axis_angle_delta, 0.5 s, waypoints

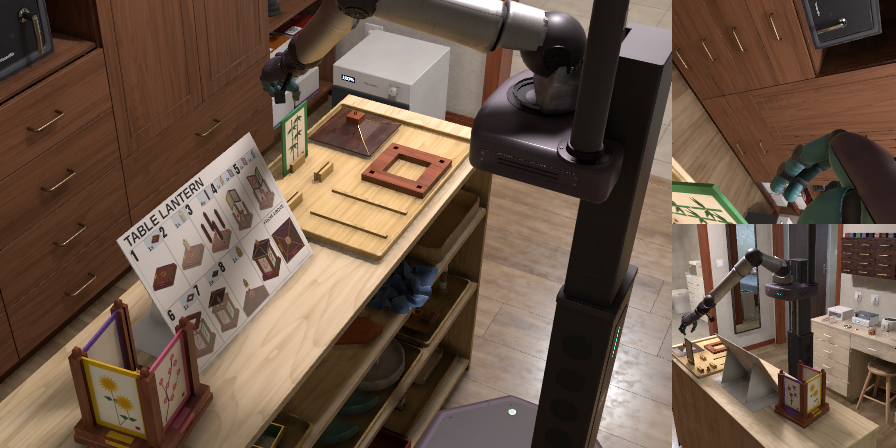R 691 -110 1072, 0 -54 -84, 100 0 0, 28, tips 15 25 124, 23 69 126, 7 69 125, -10 40 66, -22 39 59. Base. Camera -349 1528 2148, 39 -70 -60, -87 -49 0

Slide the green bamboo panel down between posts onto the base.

position: 0.0 -2.3 -6.6; rotation: 0.53 0.84 -0.04 0.5; gripper: 2.9; thumb: 0.0 0.0 0.0; index: 0.0 0.0 0.0; middle: 0.0 0.0 0.0; ring: 0.0 0.1 -0.1; little: 0.0 0.0 0.0
base: 0.0 0.0 0.0
